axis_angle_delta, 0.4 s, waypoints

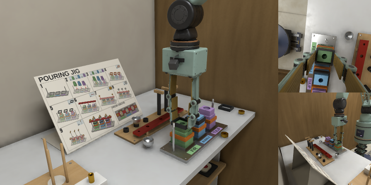R 704 98 119, 0 0 -100, 100 0 0, 58. Camera 323 697 456, 66 -68 -32, -72 -69 -3

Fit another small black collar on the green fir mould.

position: 0.0 0.0 -1.0; rotation: 0.59 -0.79 -0.17 0.1; gripper: 5.0
